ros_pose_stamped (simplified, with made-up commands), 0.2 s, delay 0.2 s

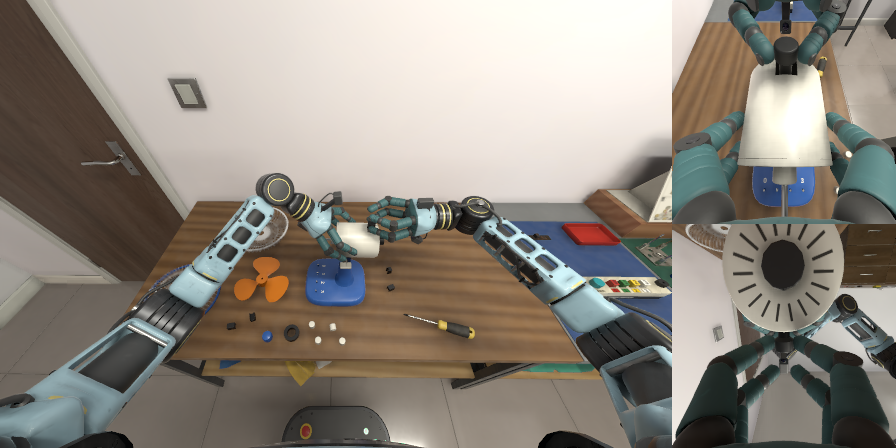R 499 -90 307, 2 100 -7, -100 2 0, 16, tips 19 -16 131, 19 16 131, -19 15 131, -19 -13 131. L 501 -29 233, -1 -70 -71, -100 2 0, 80, tips 19 49 131, 19 -48 131, -19 -48 131, -19 51 132. Base. Head 0 47. Camera 134 -1 681, 68 0 -73, 0 -100 0
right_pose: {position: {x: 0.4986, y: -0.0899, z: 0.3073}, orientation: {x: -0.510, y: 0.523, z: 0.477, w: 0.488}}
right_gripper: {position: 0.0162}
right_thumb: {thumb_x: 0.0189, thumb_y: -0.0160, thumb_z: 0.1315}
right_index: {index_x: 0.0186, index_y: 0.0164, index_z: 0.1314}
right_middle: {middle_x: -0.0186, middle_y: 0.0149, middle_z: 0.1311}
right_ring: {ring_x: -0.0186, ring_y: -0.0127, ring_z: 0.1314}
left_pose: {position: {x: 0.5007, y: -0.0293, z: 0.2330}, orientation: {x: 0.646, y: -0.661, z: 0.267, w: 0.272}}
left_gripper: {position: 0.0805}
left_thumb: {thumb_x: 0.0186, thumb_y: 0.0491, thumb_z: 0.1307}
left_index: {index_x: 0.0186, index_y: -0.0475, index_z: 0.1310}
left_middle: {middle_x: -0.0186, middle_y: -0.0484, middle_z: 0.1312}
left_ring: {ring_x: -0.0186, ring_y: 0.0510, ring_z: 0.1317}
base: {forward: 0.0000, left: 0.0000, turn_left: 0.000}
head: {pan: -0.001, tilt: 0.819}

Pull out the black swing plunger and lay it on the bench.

right_pose: {position: {x: 0.4982, y: -0.0896, z: 0.3073}, orientation: {x: -0.510, y: 0.523, z: 0.477, w: 0.488}}
right_gripper: {position: 0.0169}
right_thumb: {thumb_x: 0.0189, thumb_y: -0.0170, thumb_z: 0.1315}
right_index: {index_x: 0.0186, index_y: 0.0166, index_z: 0.1302}
right_middle: {middle_x: -0.0186, middle_y: 0.0070, middle_z: 0.1311}
right_ring: {ring_x: -0.0186, ring_y: -0.0050, ring_z: 0.1314}
left_pose: {position: {x: 0.5003, y: -0.0291, z: 0.2330}, orientation: {x: 0.646, y: -0.661, z: 0.267, w: 0.272}}
left_gripper: {position: 0.0622}
left_thumb: {thumb_x: 0.0188, thumb_y: 0.0034, thumb_z: 0.1204}
left_index: {index_x: 0.0186, index_y: 0.0150, index_z: 0.1081}
left_middle: {middle_x: -0.0186, middle_y: 0.0140, middle_z: 0.1092}
left_ring: {ring_x: -0.0186, ring_y: -0.0133, ring_z: 0.1104}
base: {forward: 0.0000, left: -0.0001, turn_left: 0.000}
